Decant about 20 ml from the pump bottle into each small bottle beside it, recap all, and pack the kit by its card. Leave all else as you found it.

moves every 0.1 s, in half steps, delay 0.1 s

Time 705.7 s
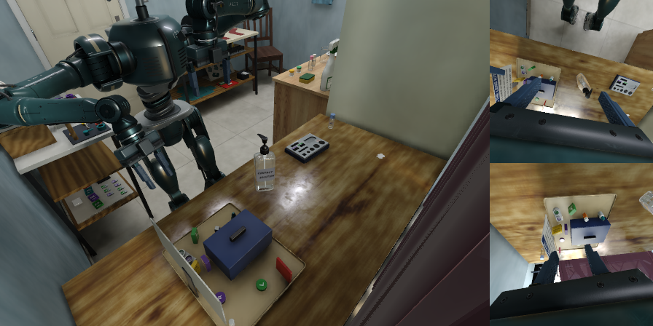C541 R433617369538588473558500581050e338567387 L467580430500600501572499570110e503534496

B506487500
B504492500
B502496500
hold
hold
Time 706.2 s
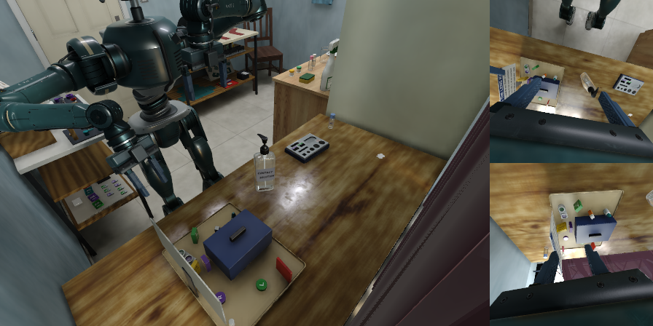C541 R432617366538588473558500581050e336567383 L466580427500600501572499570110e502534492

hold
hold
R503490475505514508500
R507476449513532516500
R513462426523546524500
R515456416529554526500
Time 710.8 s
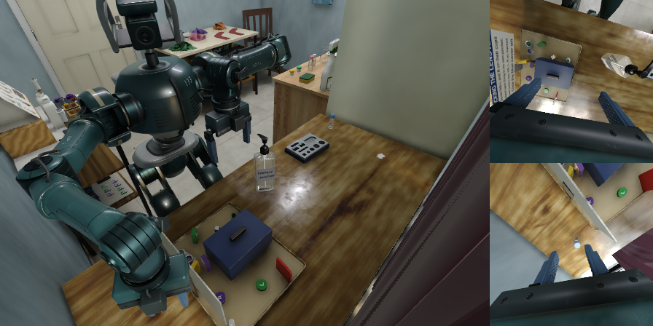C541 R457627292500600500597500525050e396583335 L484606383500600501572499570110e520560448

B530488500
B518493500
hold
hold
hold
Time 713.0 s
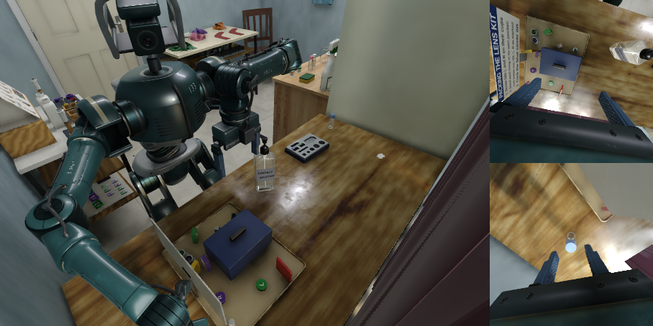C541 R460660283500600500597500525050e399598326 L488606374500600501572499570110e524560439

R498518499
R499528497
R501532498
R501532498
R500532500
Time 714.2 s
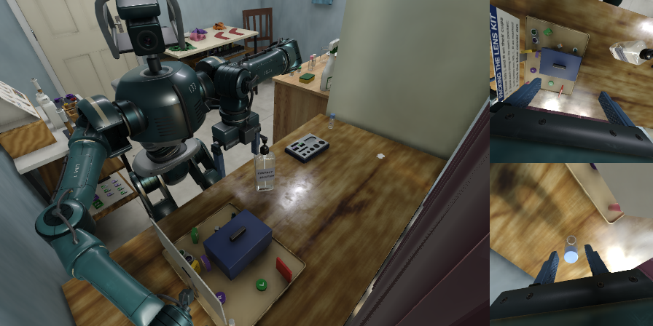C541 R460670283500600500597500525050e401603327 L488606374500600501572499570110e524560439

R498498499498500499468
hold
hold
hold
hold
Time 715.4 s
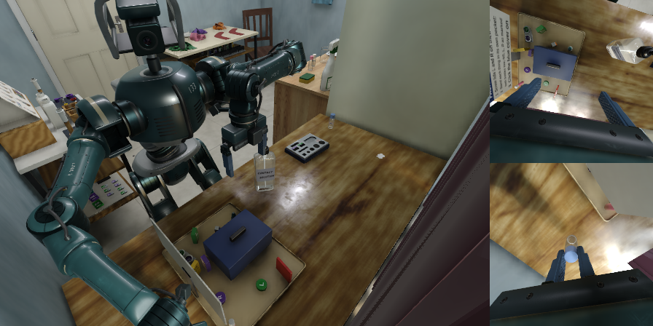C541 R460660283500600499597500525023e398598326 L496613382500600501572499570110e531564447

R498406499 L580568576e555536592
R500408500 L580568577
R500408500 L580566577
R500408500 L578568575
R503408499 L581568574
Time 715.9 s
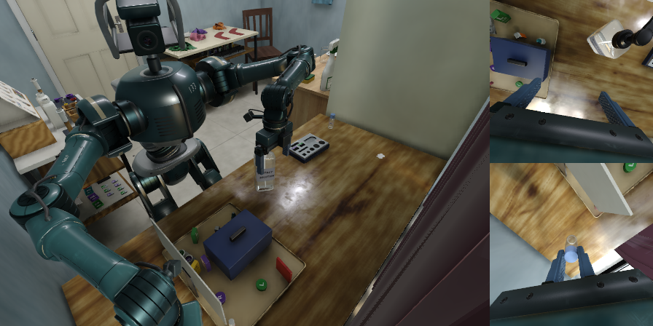C541 R460635283500600499597500525023e398588326 L517631402500600501572500570110e543576472

R502408501 L580568576e514538593
R502410505 L580566576e506532592
R505414515 L577568574e499530585
R522440549 L561568558e497530563
R536468580 L541564539501500498500
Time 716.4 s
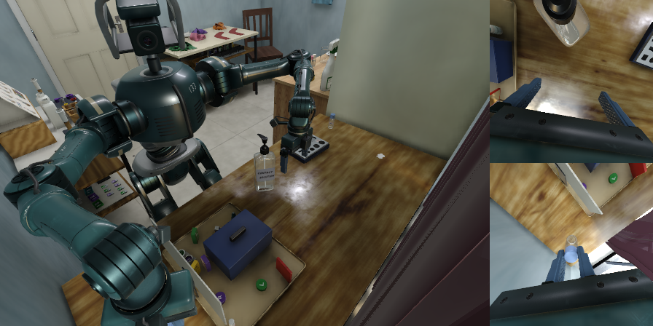C541 R462613287500600499597500525023e401578328 L536649420499600501572500570110e545585494

R544490598 L521538519
R544496603503500499500e502492501
R545498605 L500500500
R545496605 L500500500
R547496606
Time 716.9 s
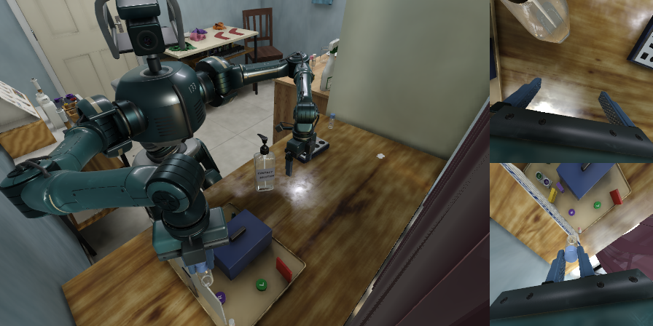C541 R475611316500600499597500525023e402576328 L539654423500600501572499570110e545587496

R548496604
R546496603
R546496603
R546496603
R546496603
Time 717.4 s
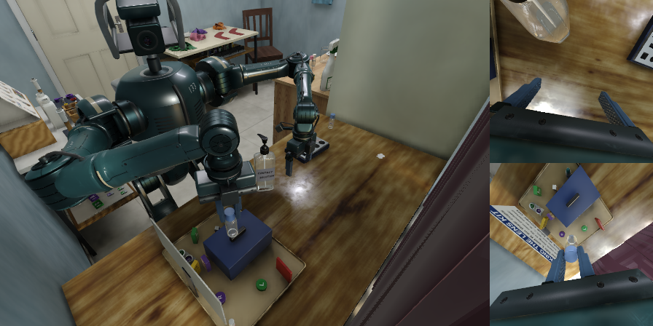C541 R486610341500600500597500525023e413575332 L539654423500600501572499570110e545587496

R546496603
R546496603e557480535
R546496603e558482539
R544496603
R546500603
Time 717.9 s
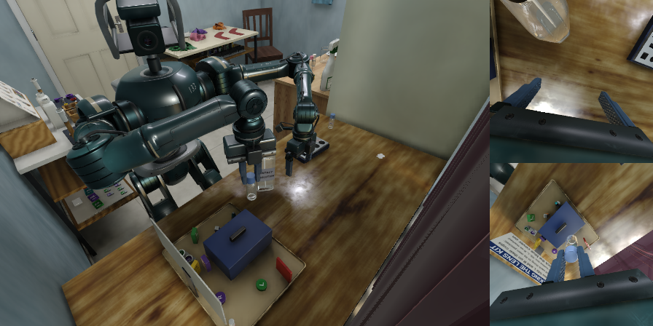C541 R497609368500600500597500525023e429571341 L539654423500600501572499570110e545587496

R544508598499500497500
R533538575
R522568549
R510586523
R503580508
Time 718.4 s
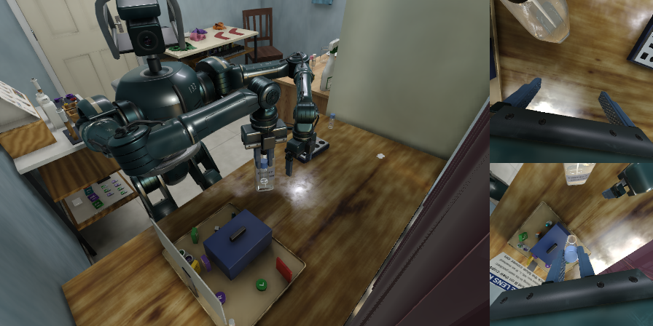C541 R505621385501600499597499525023e440575349 L539654423500600501572499570110e545587496

R500550500
hold
hold
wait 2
R498500499
B499502500
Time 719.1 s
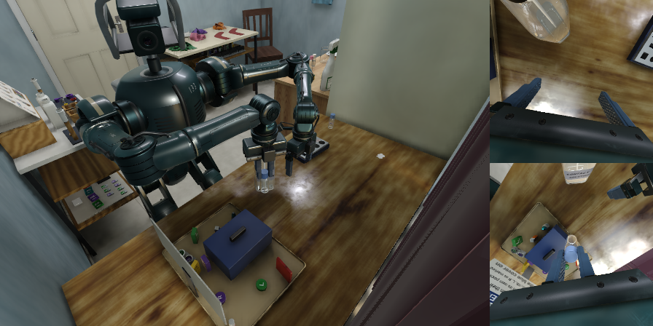C541 R505627385501600500597499525023e440579348 L539654423500600501572499570110e545587496

B497506501
B496511502
B495516502
B493520502
B491524503
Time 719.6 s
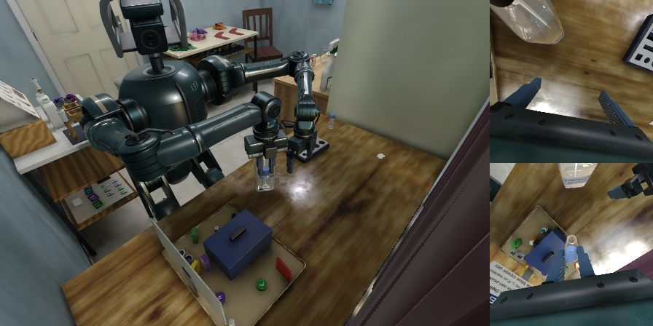C541 R508627391501600500597499525023e443579354 L541654428500600501571499570110e547587503

B490527504
B490531505
B489533505
B488535505
B487537505
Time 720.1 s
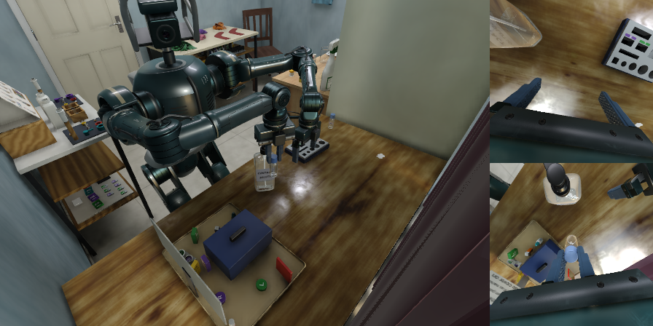C541 R516627407501600500596499527023e452579370 L549654445500600501570499571110e554587520

B486539505
B486539505
B486539505
B486539505
B487538505
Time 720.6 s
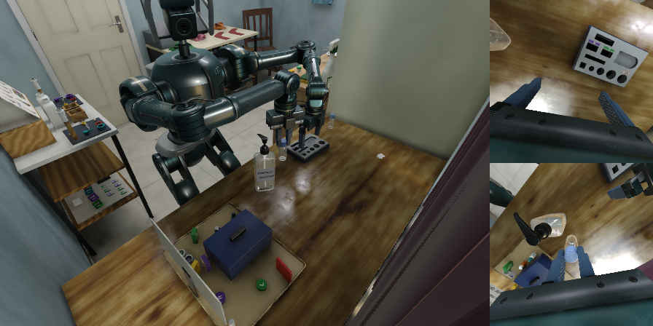C541 R526627428501600500596499529023e463579390 L558654466500600501569499572110e562587543

B487536505
B488534505
B489532505
B490529504
B491526503
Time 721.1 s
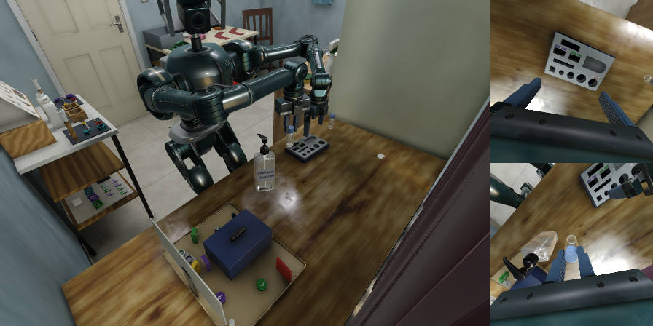C541 R535627447501600500595499531023e473579407 L566654486500600501568499574110e568587562

B492522503
B494518503
R500500500 B495514502
B497509501
hold
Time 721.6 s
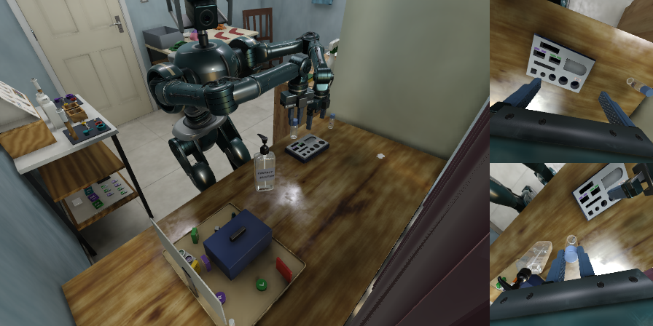C541 R539627458501600500595499531023e477579416 L571654498500600501567499574110e572587571

hold
hold
hold
hold
R500498500 L500498500
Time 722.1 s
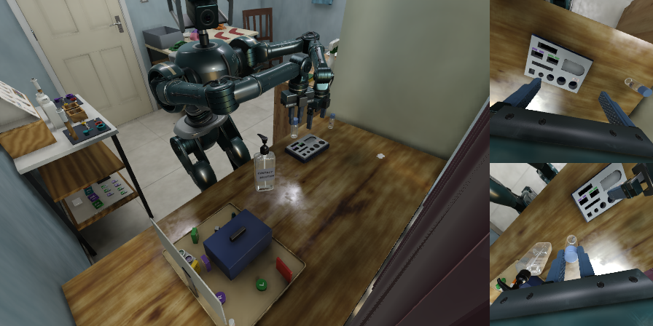C541 R539627458501600500595499531023e477579416 L571654497500600501567499574110e572587571

R500490500e500490500 L500490500e500490500
R500474500e500474500 L500474500e500474500
R500458500e500460500 L500458500e500460500
R500448500e500452500 L500448500e500454500
R500444500e499448502 L500444500e499450502
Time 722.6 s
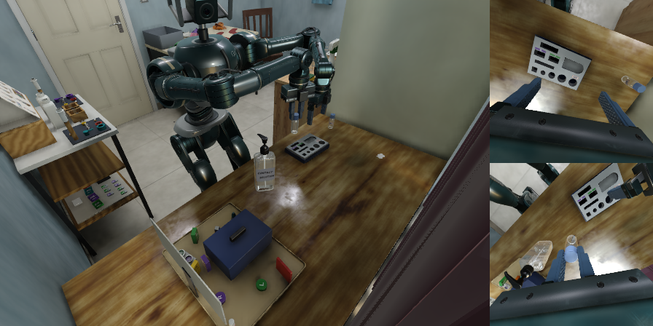C541 R539619458501600500595499531023e477571416 L571646497500600501567499574110e572580571

R500452500e499454502 L500454500e500456500
R500462500e500462500 L500462500e500462500
R500464500e500464500 L500464500e500462500
R500466500e500464500 L500464500e500464500
R500464500e500464500 L500464500e500466500
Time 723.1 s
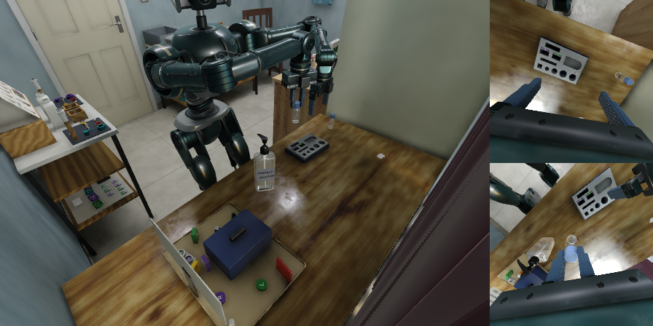C541 R539608458501600500595499531023e477560416 L571635497500600501567499574110e571569571

R500466500e500466500 L500466500e500464500
R500468500e500468500 L500468500e500466500
R500474500e501470498 L500474500e500470500
R500482500e501476498 L500484500e501476498
hold
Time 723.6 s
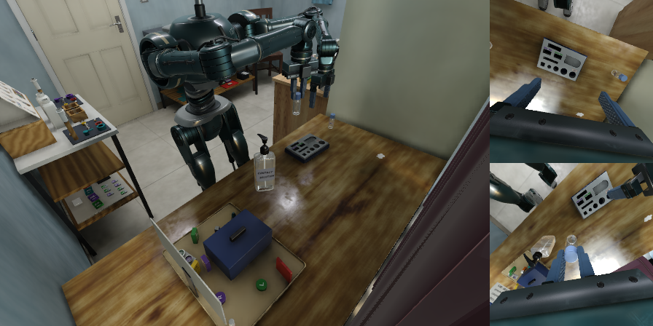C541 R539601458501600500595499531023e477552416 L571627497500600501567499574110e572561571

R500502500
hold
hold
hold
hold
R501490498 L509510499502510494500
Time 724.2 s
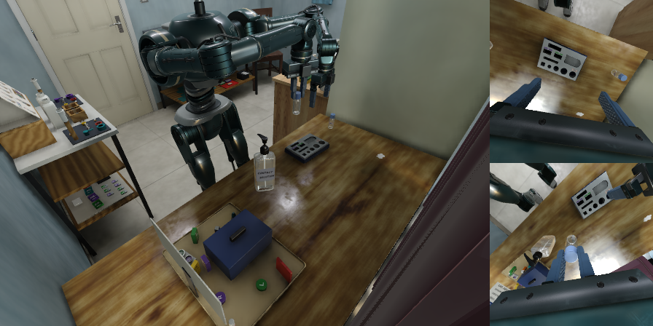C541 R539601458501600500595499531023e477552416 L571627497500600501567499574110e572561571

R501486496500506500500 L521524495506522485494
R502502490500538500500 L536540490511540476500
R505526482500574500500 L546550486517554468493
R505544476500594500500 L553556479521568463500
R506552474499598497500 L553558473524574460496e508508441
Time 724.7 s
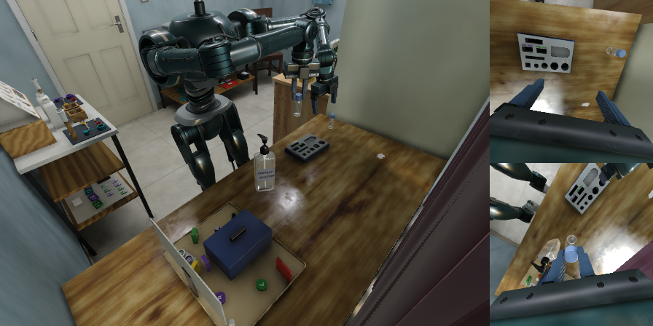C541 R540604455500600500599500488023e476553415 L580638495524597507587475542099e573563562

R505554476499598497500 L547554467528576461500e505506431
R504554478499596497500 L539546459528576461495e502506432
R505556476500596500500 L530542454530578460500
R507552477500596500500 L520538448532578461495
R505556476500596500500e501518498 L508538441535578460500e494538438
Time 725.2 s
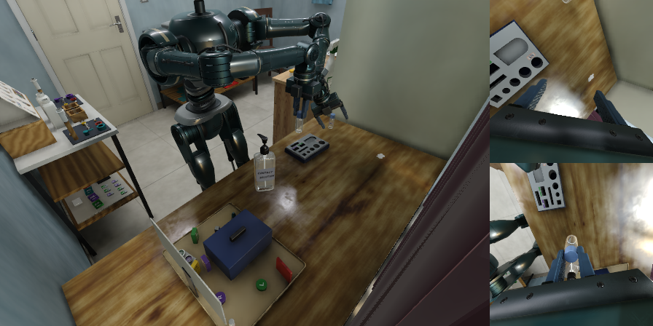C541 R542619449499600499554500416023e476559414 L590650484559580501577444469085e574566544

R505554476499596497500e501528498 L497530435533576459496e490550449
R505554476499598497500e500530496 L483528432533574459500e488554453
R505554476498598499500 L473524425532574456495e485554456
R505554476498596499500 L459522422530572454500e481562461
R506554479499596497500 L445518421531572452496e477566465
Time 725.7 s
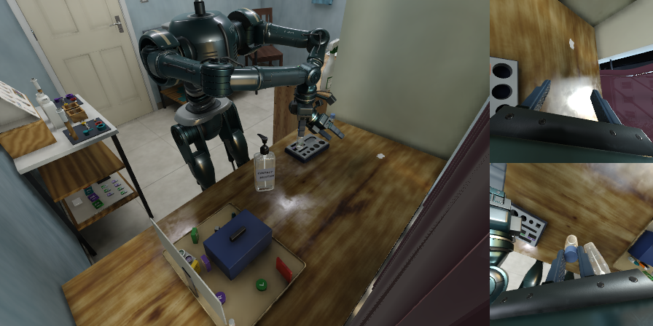C541 R543633443499600499470499404023e476565413 L585658465578557473513444418076e570580532

R507554477499596497500 L429514422529568451500e474562467
R505554476501596498500 L416510423526568450495e470558465
R505554476500596500500 L400508425523566447500e466564470
R507552477498596499500 L392502431519562445496e463562473
R506554479498596499500 L384498441514556446500e464558478
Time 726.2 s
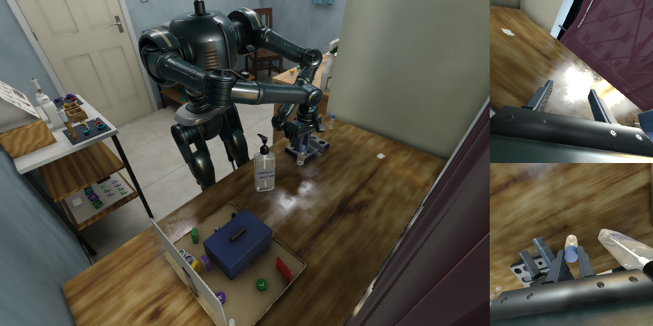C541 R545649436499600500405499469023e476573414 L558660444570528434438478425063e562596523

R506554479499596497500 L386494450508550450500e464552482
R507554477499596497500 L407494464504538461500e472538485
R522554483499596491500 L410490466500534477500e476528489
R533560487498598482500 L423508473495526492500e475534497
R540564490496594477500 L432532476
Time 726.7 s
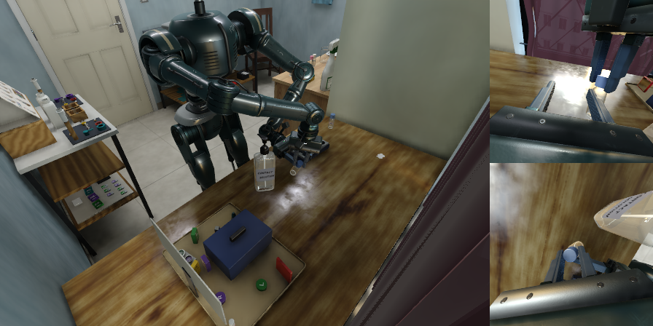C541 R541662430490599501414491551027e477580417 L549666439565516426424507435060e555607521

R543558495496562477500 L437548480
R540548496498528478500 L437550485488524510500
R538528502 L440532490e482526508
L492514503
hold
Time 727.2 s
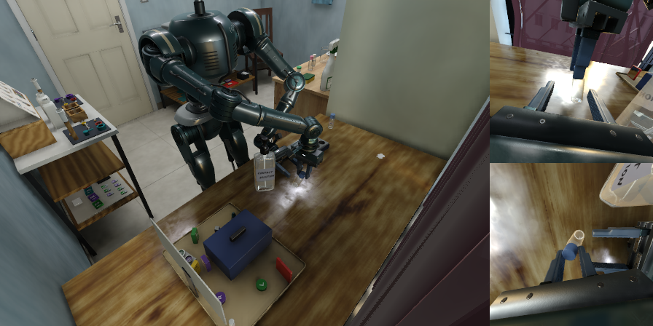C541 R547670429500600501426499567027e478586419 L540674437558514420419501442063e548616521

hold
hold
hold
L508504486
L513508473
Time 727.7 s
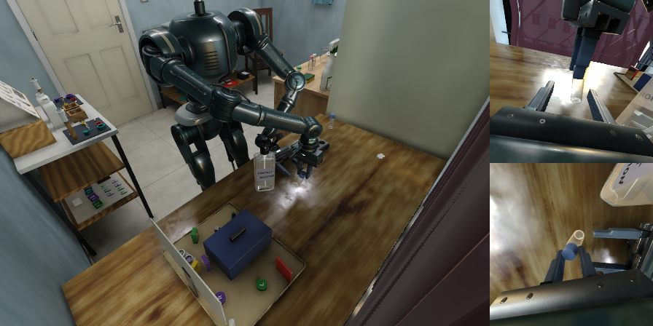C541 R547670429500600501425499566027e478586419 L542675435556514419418500443063e548615521

L518508464
L522508465
L524506466
L522506470
L513504482
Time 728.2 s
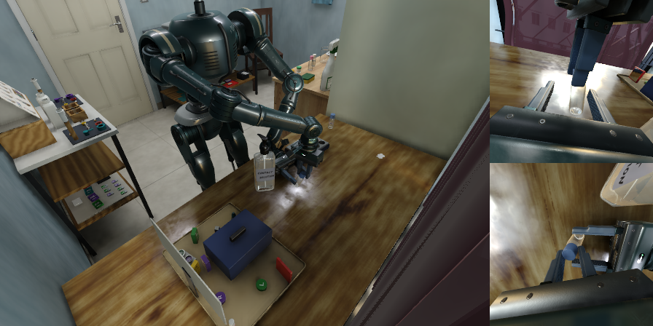C541 R547670429500600501425499566027e478586419 L547676427557514419418500443063e545616517

L505502493
L500500500
L500500500500500500460
L500500500500500500460
L500500500500500500461
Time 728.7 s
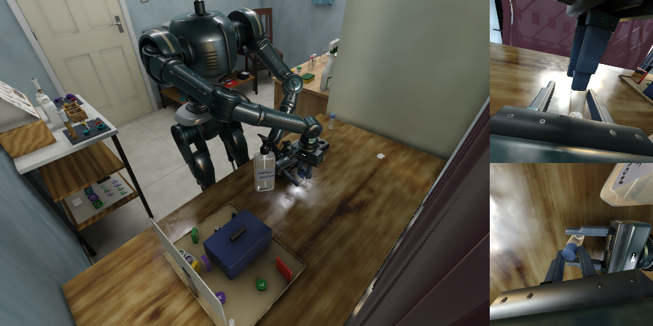C541 R547669429500600501425499566027e478586419 L547676426556514418418500443047e544616516

hold
hold
hold
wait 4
R500500500500500500500
hold
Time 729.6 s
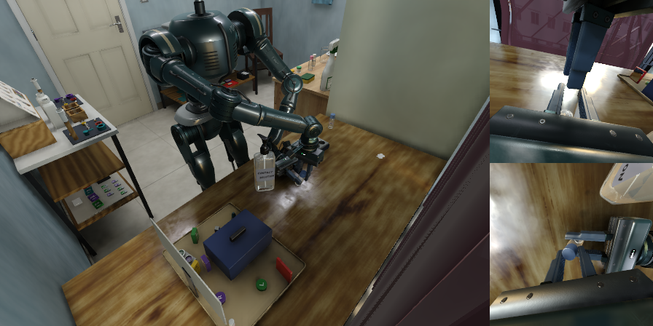C541 R547669430500600502425499566026e478586419 L547677426556514418418500443026e544616516

hold
hold
R500500500
hold
hold
hold
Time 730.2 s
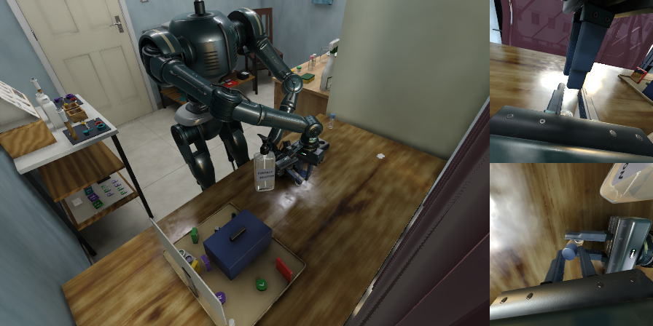C541 R548669430500600502425499566026e478586419 L547677426556514419418500443026e544616516

hold
R498500499500500500510
R498500499500500500508
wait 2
L498500499500500500510
L498500499500500500507
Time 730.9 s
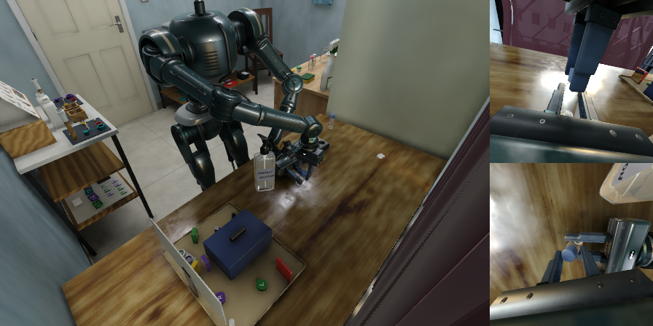C541 R547669430500600502425499566034e478586419 L547676426557514419418500443026e544616516

hold
hold
R498502499 L499500502
R492502499497500501500 L496500505
R489502502 L495500509
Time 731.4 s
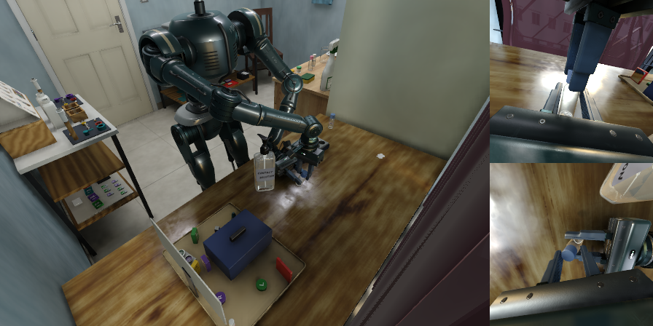C541 R547669430500600502425499566034e478586419 L547676427557514419418500443033e544616517

R489502506 L494500510
R492502510 L495500509
R492500510 L493500508
R494500510 L493500508
R494500510 L495500509
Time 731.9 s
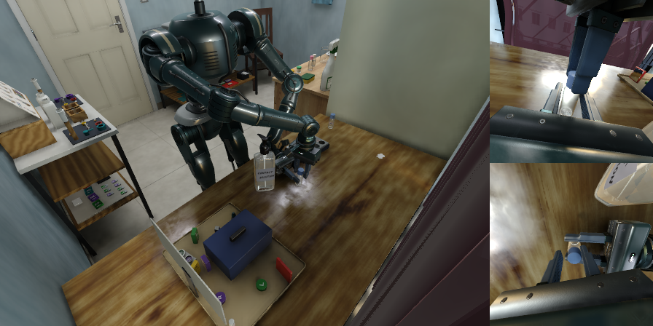C541 R545669432500600501425499566034e477585417 L545676429557514419418500443033e545616518

R495500509 L495500507
hold
hold
hold
R504502501 L500500500500500500488
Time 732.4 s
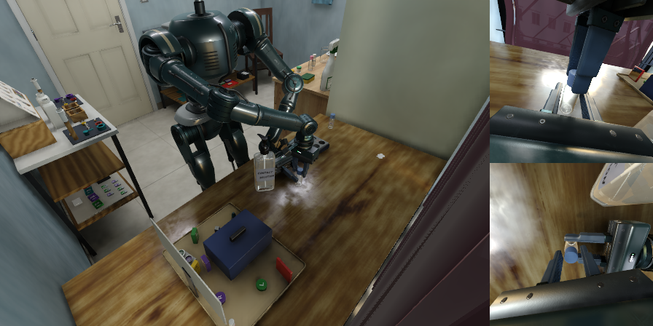C541 R544669433500600501425499566034e476585417 L544676430557514419418500443033e545616518

R505504504500500500484
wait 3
L500500500500500500494
hold
hold
R501500498500458500500
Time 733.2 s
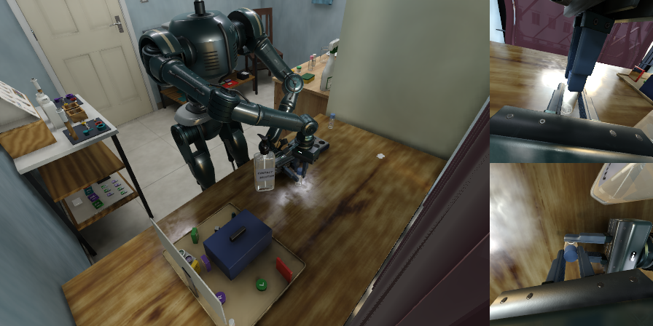C541 R544670434500600501425499566023e477586418 L544676430557514419418500443026e545616518

R501500498500414500500
R498500499500392500500
R498500499502390501500
R499498502502390501500
R499498502499388502500
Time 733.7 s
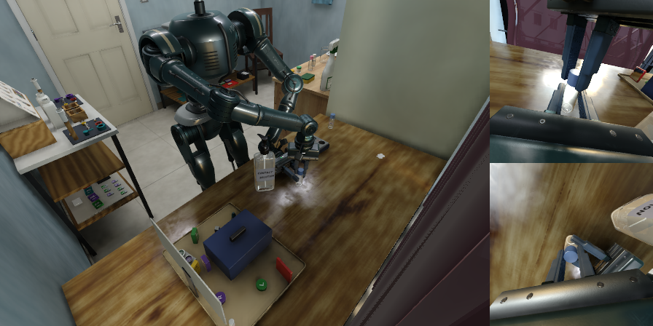C541 R544670433500600501400500497023e477586417 L545676430558514420419500441026e545616518

R501498503500388500500
R501498503502392501500
R502500501502392501500
R501500503502392501500
R501500503500392500500
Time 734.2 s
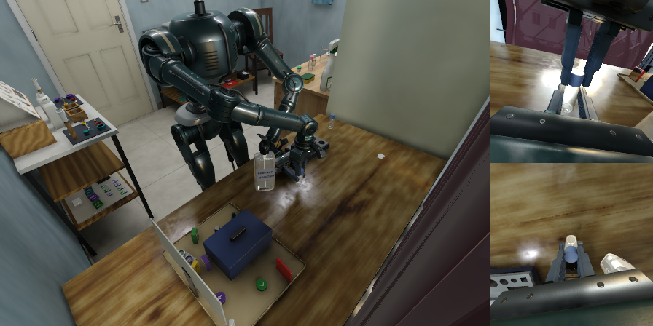C541 R544670433500600500456500410023e477586418 L545676430557514419418499443026e545616518

R503500503500394500500
R503500503502392501500
R503500503502390501500
R502500505502392501500
R502500505503392499500
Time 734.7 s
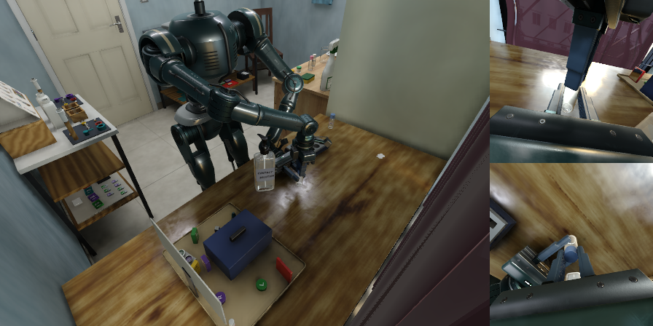C541 R544670433500600500548500412023e477585418 L545676430557514419418499442026e545616519

R502500505503392499500
R500500504502394501500
R500500506502392501500
R502500507502392501500
R502500507502392501500
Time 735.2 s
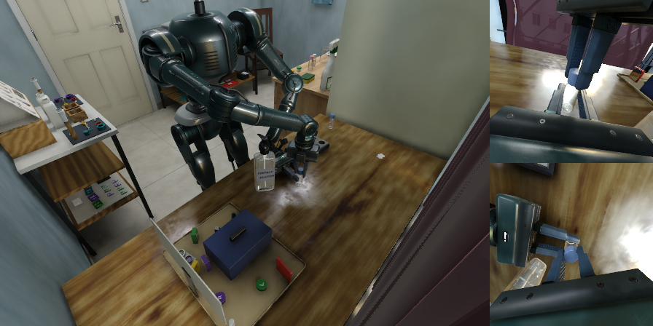C541 R544670433500600500598500481023e477585417 L545676431557513419418500443026e545616519

R502500507502392501500
R500500506502392501500
R500500506502392501500
R500500506502392501500
R500500506502392501500
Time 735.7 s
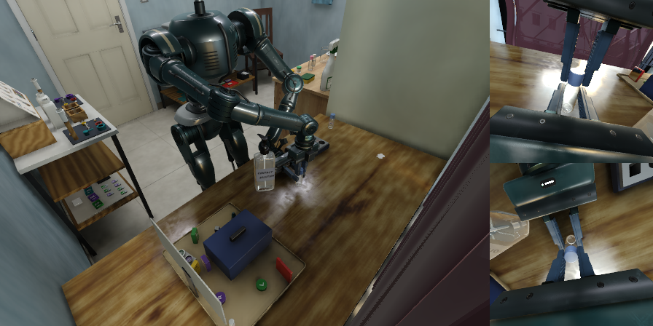C541 R544669433500600500571500570023e477585417 L544676431557513419418500443026e545616519

R500500504502392501500 L501500496
R499500504502398501500
R499500504502436501500
R499500504502474501500
hold
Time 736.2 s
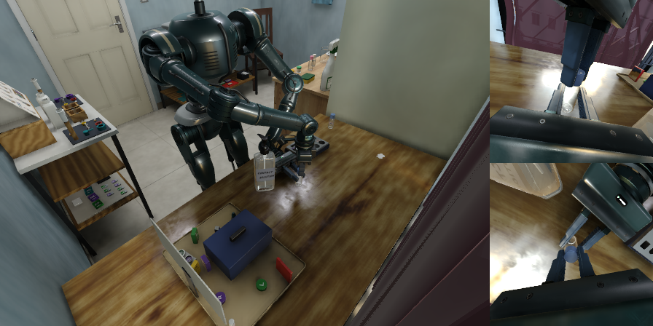C541 R544669433500600500503500600023e477585417 L544676430557514419418500443026e545616518

hold
R500500504502502501512
hold
hold
R498500499500500500500
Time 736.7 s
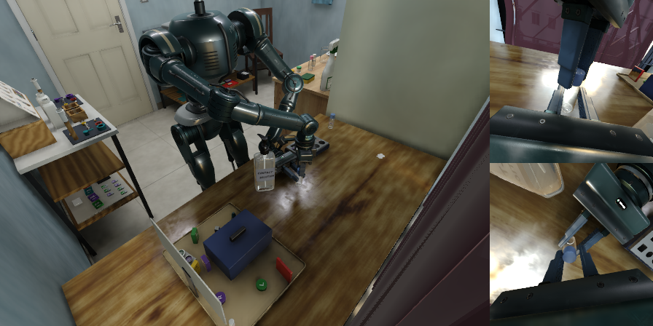C541 R545669434500600501502499600035e477585418 L544676430557514419418500443026e545616518

R498500499500508500500
R500500500500544500500
R500500500500586500500
R500500500500606500500e502496501
R500500500498612499500
